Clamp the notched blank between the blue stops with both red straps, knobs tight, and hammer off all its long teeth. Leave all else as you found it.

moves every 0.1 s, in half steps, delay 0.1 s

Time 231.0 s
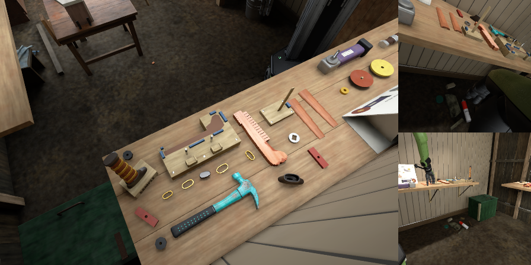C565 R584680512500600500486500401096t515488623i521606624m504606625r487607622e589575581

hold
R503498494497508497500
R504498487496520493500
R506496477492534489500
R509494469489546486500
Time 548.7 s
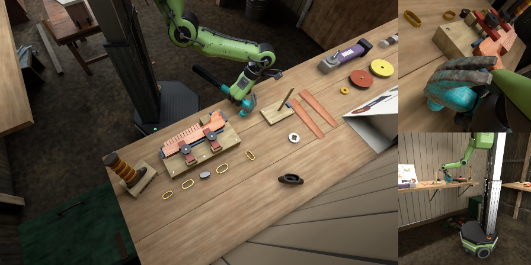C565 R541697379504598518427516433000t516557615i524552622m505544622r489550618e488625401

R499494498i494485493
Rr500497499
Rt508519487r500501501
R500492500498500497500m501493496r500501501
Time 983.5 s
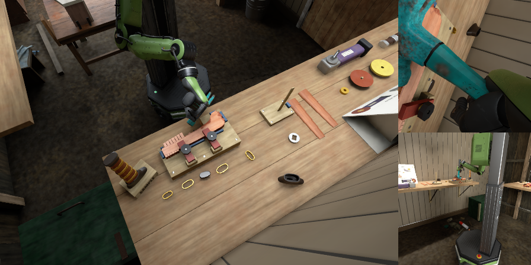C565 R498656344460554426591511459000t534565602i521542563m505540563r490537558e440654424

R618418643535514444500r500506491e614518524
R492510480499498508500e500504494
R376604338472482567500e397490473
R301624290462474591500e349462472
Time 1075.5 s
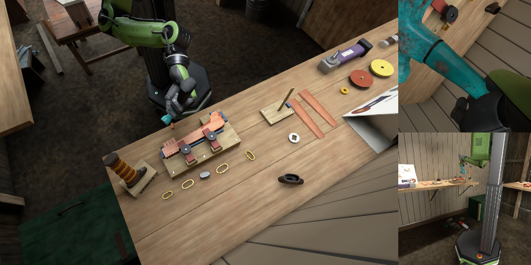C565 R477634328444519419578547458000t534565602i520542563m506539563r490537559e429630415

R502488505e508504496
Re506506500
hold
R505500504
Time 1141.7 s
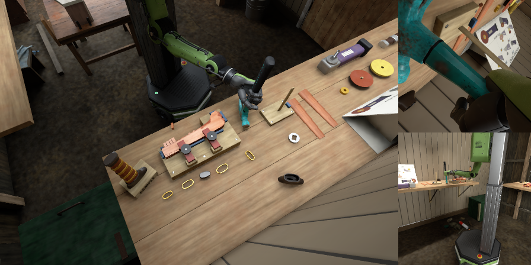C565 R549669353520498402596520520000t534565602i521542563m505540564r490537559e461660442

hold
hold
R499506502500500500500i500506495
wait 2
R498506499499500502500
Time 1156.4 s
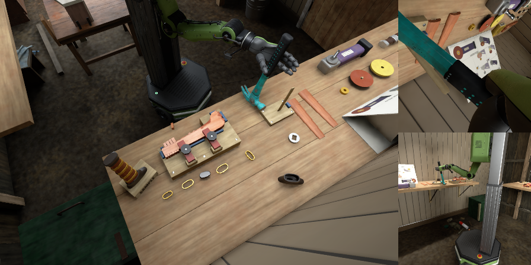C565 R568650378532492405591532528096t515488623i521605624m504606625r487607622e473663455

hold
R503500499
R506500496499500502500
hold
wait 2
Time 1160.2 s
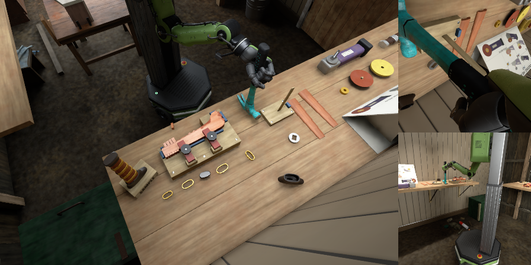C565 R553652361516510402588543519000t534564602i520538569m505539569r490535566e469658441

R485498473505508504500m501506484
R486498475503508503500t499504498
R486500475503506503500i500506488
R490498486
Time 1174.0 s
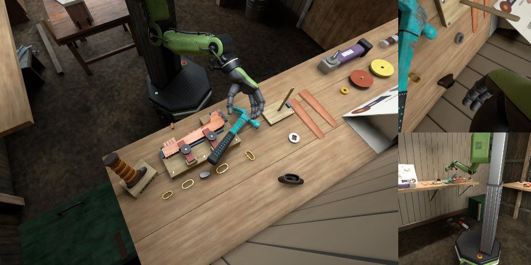C565 R532658340485534407595530495065t515508625i521589626m504588625r488588622e463652428

R411504452514540467500i500497500m500497500r500498500
R411504452513540466500t500502500
R412504454511540466500t501515498i500493499m500494499
R412504454510540463500t500504499i500497499m500498499
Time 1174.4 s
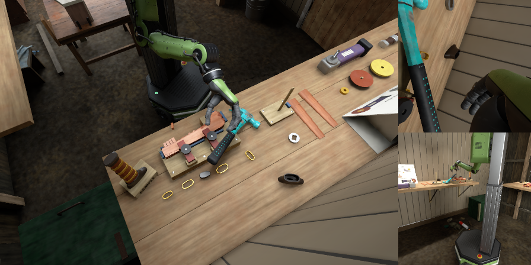C565 R513659330469549419595509470055t515512625i521582626m504582626r488583622e452648422

R412504456508540462500t500497500i500501500m500501500
R414498457506538462500
R417496458503536463500
R432492466501528468500
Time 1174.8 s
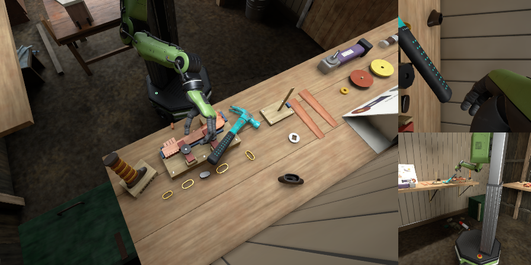C565 R492661320463564433580485441052t515514624i521581626m504581625r488582622e438641416

R450492475500522477500
R473494488500512487500
hold
hold
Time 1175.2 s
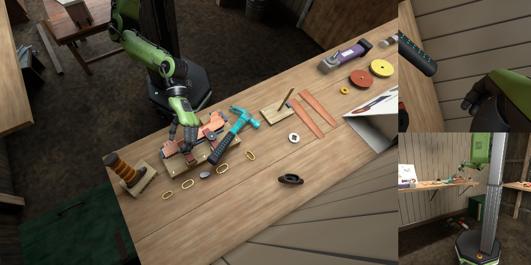C565 R484660316464570438568474432053t515513625i521581626m504581625r488582622e434638415

R500498500
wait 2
R499498497
R499500497
hold
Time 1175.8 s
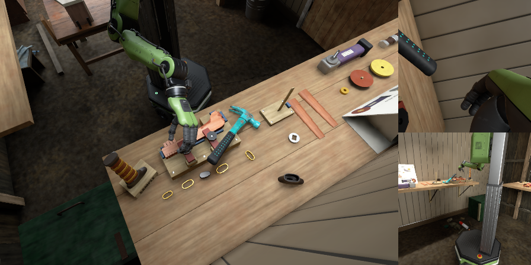C565 R483660316464570438568474432053t515513625i521581626m504581625r488582622e434638415

hold
R500500500
hold
B500500505
B500500518
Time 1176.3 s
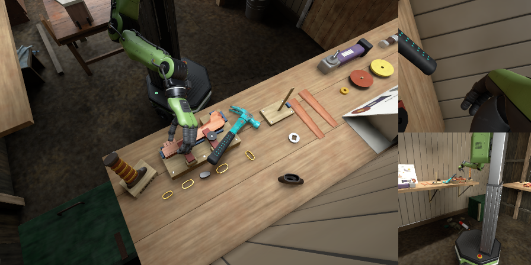C565 R483660315464570438568475432053t515513625i521581626m504581625r488582622e434638415

B500500537
R504498501 B500500551
R506498501 B500500553
B500500543
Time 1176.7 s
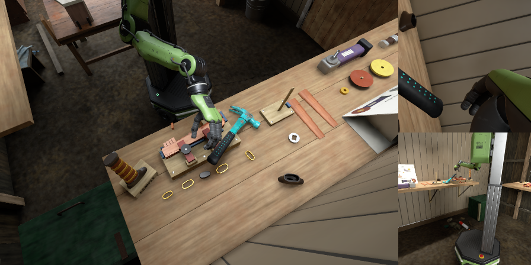C565 R511660321472570434577475441053t515513625i521581626m504581625r488582622e449638413

R497500501 B500500525
R494500499
R494500499
hold
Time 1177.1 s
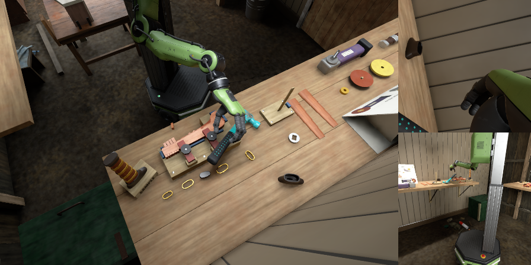C565 R520660323475570433579475445053t515513625i521581626m504581625r488582622e454638413

hold
hold
hold
R498502499
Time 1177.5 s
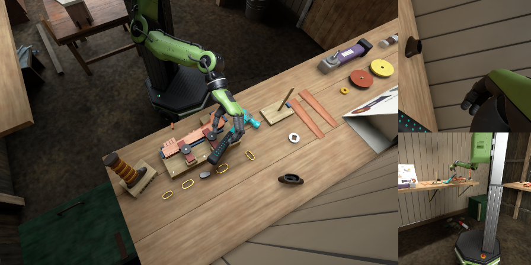C565 R519660323475570433579475444053t515513625i521581626m504581625r488582622e453638413

R496518491501500494500
R493536484503500488500
R490550478505500484500
R489554475503500483500
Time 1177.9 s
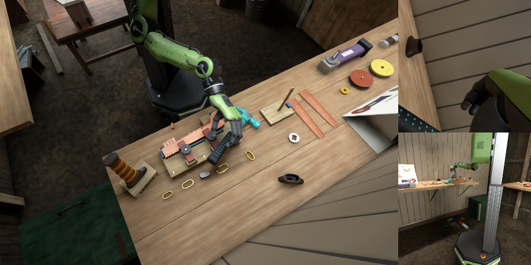C565 R518666320480572434577470444053t515513625i521581626m504581625r488582622e453639413

R492548474504500486500
R493540477503500490500
R495530481
R494524483501500498500
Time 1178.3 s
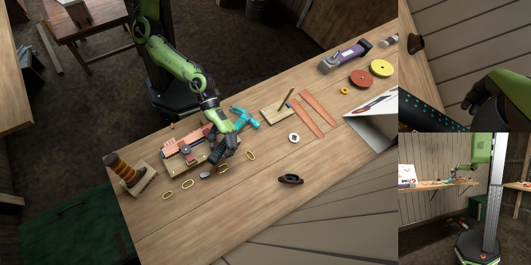C565 R517676315485575436575466443053t515513625i521581626m504581625r488582622e456640414

R496518484
R497518485
R498518487
R497516489
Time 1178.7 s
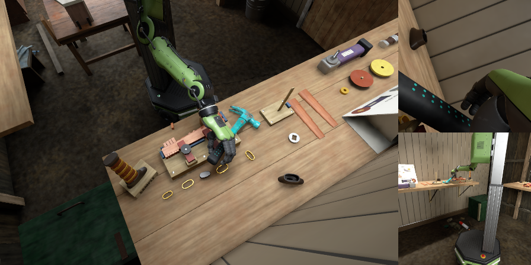C565 R516680312486575436574465443053t515513625i521581626m504581625r488582622e460639414

R497514489
R497512489
hold
hold
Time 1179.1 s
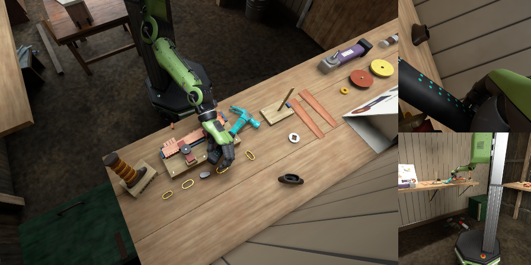C565 R515682310486575436574465443053t515513625i521581626m504581625r488582622e463639413

hold
Rt500505500i500495500m500495500r500495500
R500500500
Rt500505500i500495500m500495500r500495500
Rt500504500i500494500m500495500r500495500
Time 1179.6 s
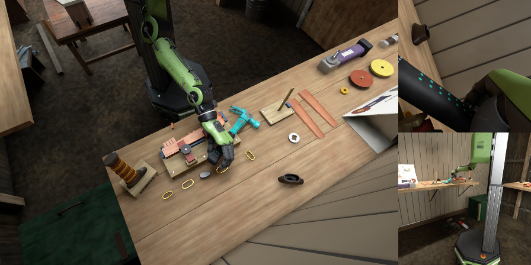C565 R515682310486575436574465443045t515517625i521577626m504577625r488578622e463639413

Rt500504500i500494500m500495500r500495500
Rt500504500i500494500m500495500r500495500
Rt499504500i500494500m500495500r500495500
Rt499504500i500494500m500495500r500495500
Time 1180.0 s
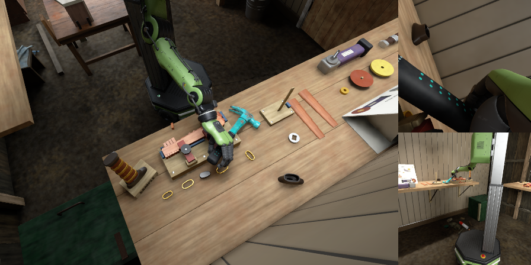C565 R515682310486575436574465443034t516521625i521570626m504571625r488572622e463639413

Rt500505500i500494500m500495500r500495500
Rt500505500i500494500m500495500r500495500
Rt500500499i500494500m500495500r500499500
Rt500499500i500494500m500495500
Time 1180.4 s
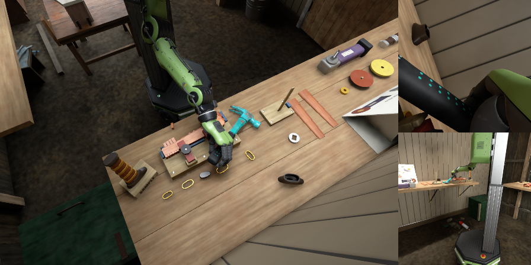C565 R515682310486575436575465443023t515525625i521562626m504564625r488568622e463639413

Ri500494500m500495500r500500499
Ri500493500m500495500
Ri500493500m500495500
Rm500495500
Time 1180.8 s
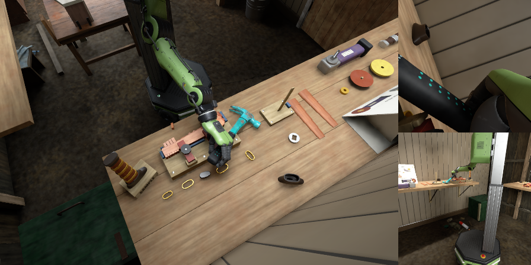C565 R515682310486575436575465443018t515523625i521555626m504558625r488568622e463639413

Ri500498499m500495500
Rm500495500
Rt501518496i499488496m500498498r500499500
Rt503530491i499482493m500495496r500497499
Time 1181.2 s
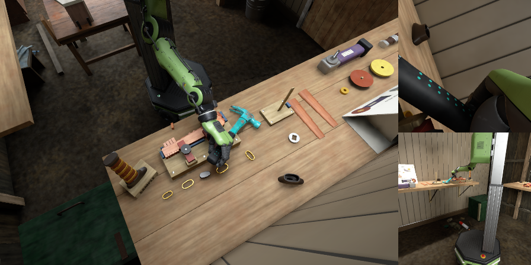C565 R515682310486575436574465443016t515522625i521553626m504552626r488568621e463639413

Rt504537485i498476489m500492494r500496499
Rt504533487i498474488m500493496r500496499
Rt504529489i498474487r500496499
R499500502500500500500t504526491i498476489r500496499
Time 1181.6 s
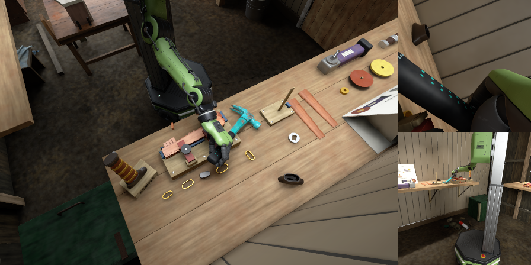C565 R515682310486575436575465443005t514532622i521553626m504551623r488566621e463639413

R500500500i497474487r500496499
Rt505527490i497478489r500496499
hold
R500492504
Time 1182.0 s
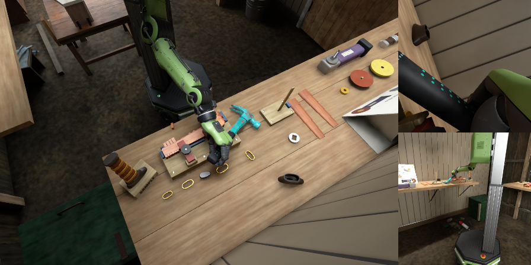C565 R515683310487575435575465444004t514531622i522550625m504549623r487565621e463639413

R498486508499500502500i497478489m501496498
R495478513496498502500
R493472519496498502500i497479490m500497499r501496499
R490470524496498502500
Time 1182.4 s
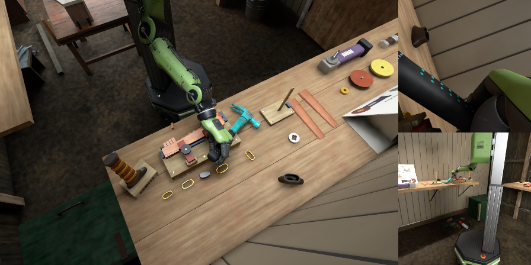C565 R515680312487574434576465445002t515532622i521551625m505548622r487564620e457640414

R488470528498498503500m500499500r500497499
R485472533500502507500
R481474540503508511500
R476476544504510514500t502524492m500498498r500500501
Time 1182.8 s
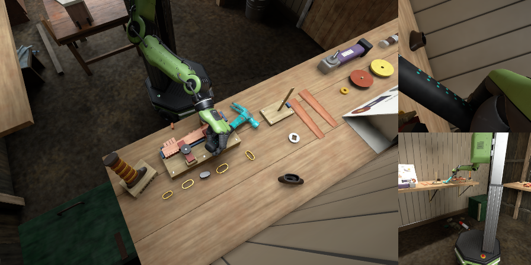C565 R513674317485573433577466446002t516533621i521552626m504547622r488561620e449639414

R475478546504512514500
R477480547504512514500
R479480548505512512500i497476488r500498500
R481482549505514512500
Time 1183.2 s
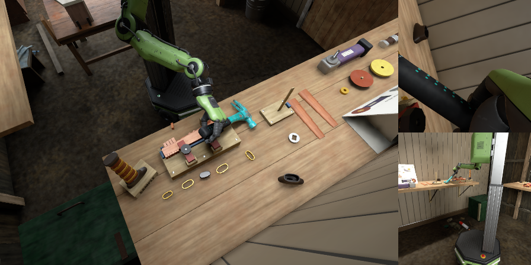C565 R506668327472572437574475438001t518533622i521552626m504545620r488561621e439635413

R484484551505514512500
R485484549506512510500t499522492i497478489r500498500
R487484546504512509500t500521492i497479489m500499500
R491490534503510506500
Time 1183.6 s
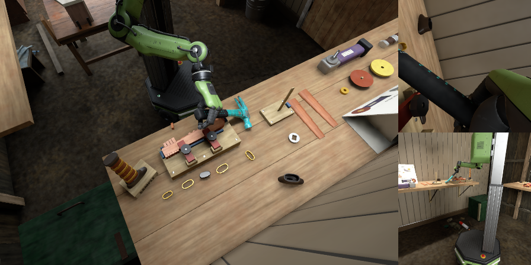C565 R502664336462571442569481431000t517537621i521547624m504545620r488558620e436634412

R497496517i497480490r500498500
hold
hold
Rt500521492r500498499
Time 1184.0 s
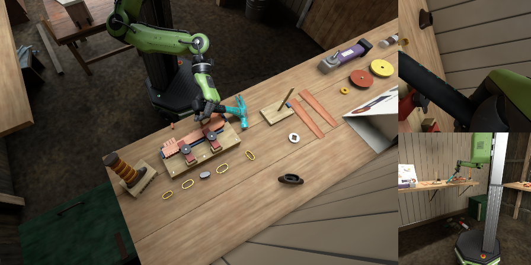C565 R500662340457571444566483427000t517537621i521549625m504544620r488556620e435633412

Rt500511497i498489495r500499500
Rt501500500i500501500r500501500
Rt500499500i501502501m500502500r500503501
Rt500498500i501504501m500503501r500504500
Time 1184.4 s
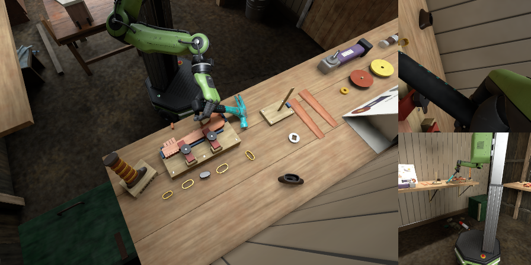C565 R500662340457571444567483427000t517535622i521549625m504544620r488556620e436633412

R504504500502500501500t500498500i500502500m500504501
Ri500500499m500502500
Ri500501499
Rt501503499i500502499
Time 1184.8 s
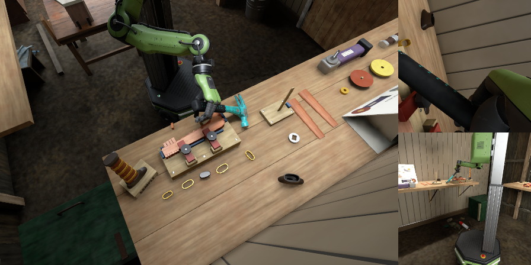C565 R500663340457572445567484427005t516530622i521551626m504548621r488559620e436634412

Rt501504499i500503498
Rt501504499i501503498
R502496508501500503500i501502500
R506490522501498505500i500500501
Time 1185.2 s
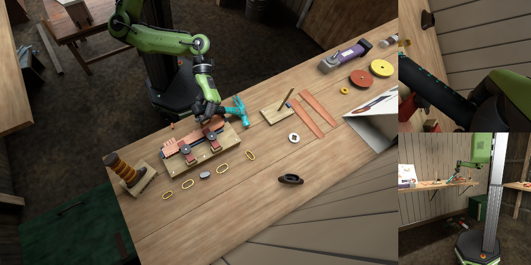C565 R501663340457572445567484427003t517533621i522553624m504548620r488559620e436634413

R509486533502498508500
R512486539502496508500i499498500
R516486540503492511500t500502500i500497500
R519486539502488513500i500496499
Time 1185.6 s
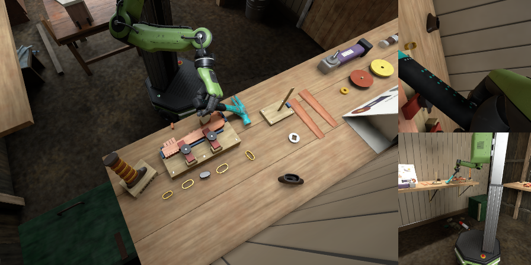C565 R502660347455570445569489429004t517533621i522555626m504548620r488559620e438636413

R524486538502484513500
R528486535499482513500i499495499
R528486531499480513500t500504499
R526490527498480511500i500496499
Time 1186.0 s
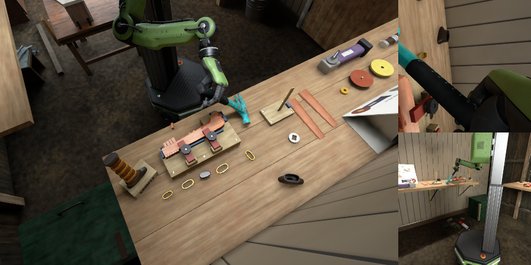C565 R507657354455566440578496438005t518532622i521554626m504548620r488559620e440638415

R519494518499486509500i500495498
R508498510i500495498
Rt499504499
R502502501
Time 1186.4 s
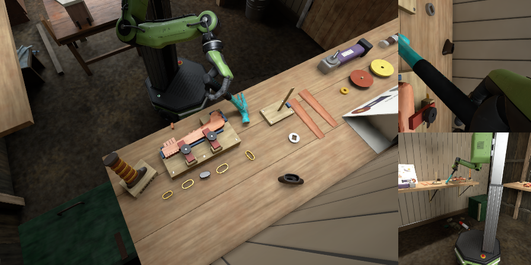C565 R510656357457564436583499444002t518533621i521552625m504548620r488559620e441640415

hold
Rt498496501i500509500m499512503r500505501
Rt497492502i501515500m499514504r500506501
Rt496490502i500515499m500513503
Rt497491502i499507500m500507502
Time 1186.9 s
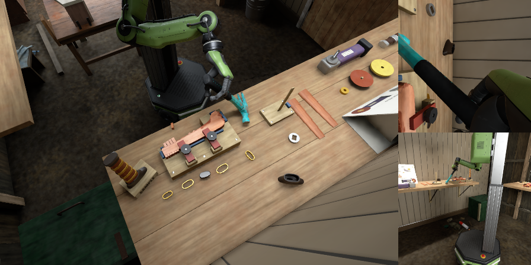C565 R510656357457564436583499444019t515527623i522562625m503560624r488564621e441640416

R505496503499496502500t498493502i499501501r500501500
R515492506498488503500t500505501i499501501m500500501r500498500
R523488509494482506500t502519497i500496499m500497499r500497500
R526488511493480508500t503521496i500495498m501496499
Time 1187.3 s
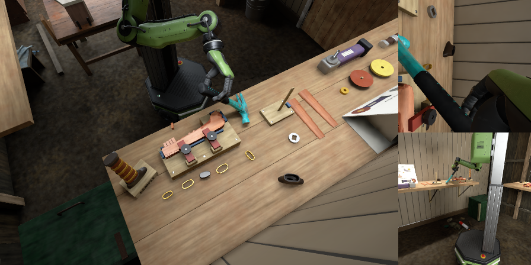C565 R512655357459562433586500448029t514522625i521567625m504564625r488564621e441640416

R528488512493480508500t501511497m500498499
R529488510493480508500t500505499i500492498m500498500r500498500
R529490510493480508500t499504499
R529492510492480509500
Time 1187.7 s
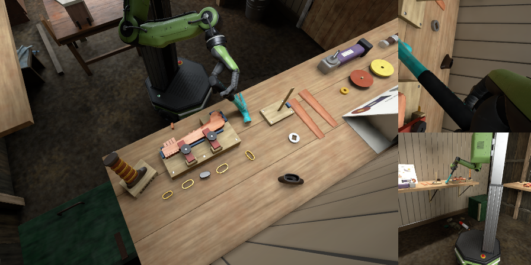C565 R518652359467556424592503461016t516533623i521566625m504560624r488561621e443642417

R530494508492478509500i500496499m500499500r500499500
R531494507490478508500t498503500r500499500
R532494505490478508500t498500500i500500501
R534494506489480510500t499498501i500501501r500499500
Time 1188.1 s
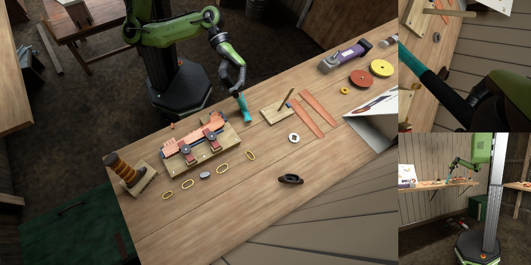C565 R524650360476550417597506476011t514535623i521563624m504559624r488560621e445644418

R534496506489480510500r500498500
R532496505488480509500t501500500
R530496504489480507500t501495501i500502501m500506501r500507500
R526494504490482506500t501494501
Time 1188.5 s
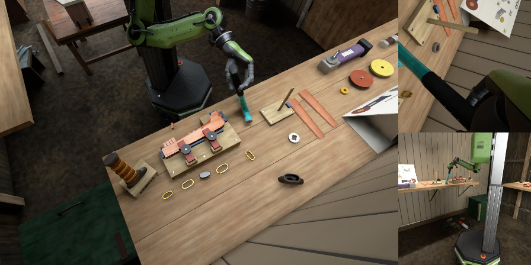C565 R531649361484542411599511488013t514533623i521564625m504559624r488558621e448646420

R520496502492488505500t501495501
R511498502496494502500t500499500
hold
hold
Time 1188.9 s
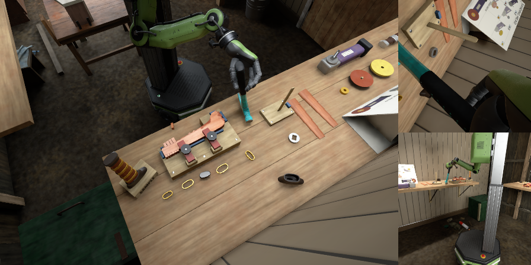C565 R535648361491537407599514496022t515528624i521566626m504565625r488566621e449648421

hold
hold
R509500505494494503500e504516500
R516500509489488507500
R521500512488484509500
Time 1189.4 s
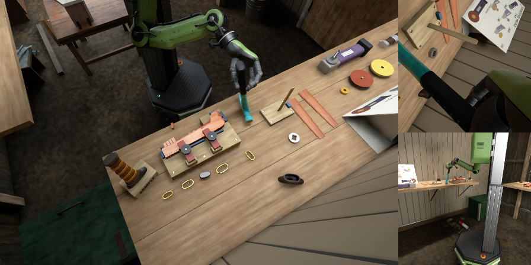C565 R536648362493534406599516498022t515528624i521566626m504565625r488566621e449649421

R523496511485482510500
R522500513485482510500
R522500513485482510500
R525500512485484510500
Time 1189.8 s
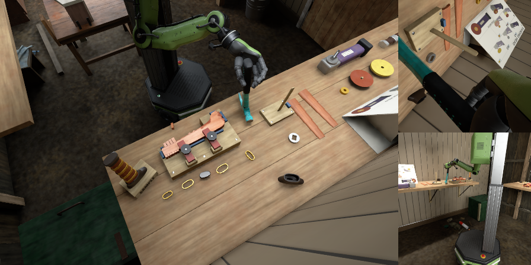C565 R542647364504523403597524510022t515528624i521566626m504565625r488566621e451653424

R530498513484484511500
R534498513484484511500
R537498512484486511500
R535496511487488511500
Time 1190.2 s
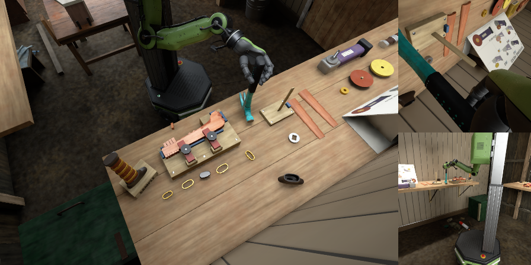C565 R548647366513514402593532517022t515528624i521566626m504565625r488566621e454655426

R536496510487490511500
R537498508488490512500
R538500506490492513500
R538500506492494514500
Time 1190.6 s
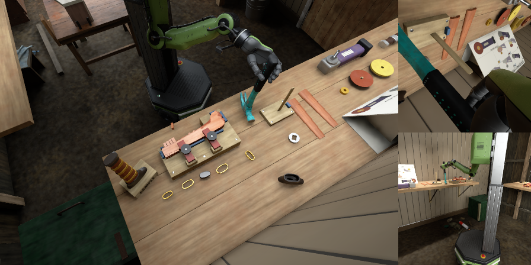C565 R556646368519506402589541520022t515528624i521566626m504565625r488566621e462658430

R536502505494494515500
R535500504495494513500
R531500502496496511500
R520500502498498508500
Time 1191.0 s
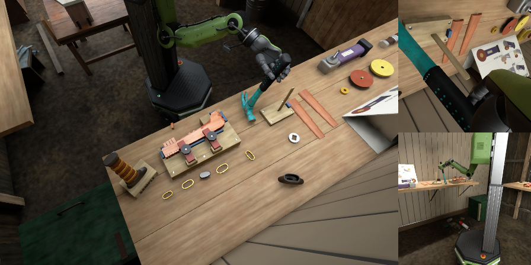C565 R564646369523504403583552522022t515528624i521566626m504565625r488566621e474659434

R506500501
hold
hold
hold
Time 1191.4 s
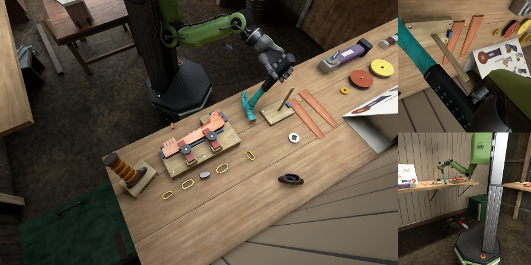C565 R565646369524504403582553522022t515528624i521566626m504565625r488566621e475659434

R490500508499500497500t500504500i500496499m500496500r500497500e490516497
R479498516499500495500t501505499m500499499r500496500
R472496521498498492500t501514496i500490497m500496498r500494500
R469494521498498492500t503526490i500484495m500493497r500495500
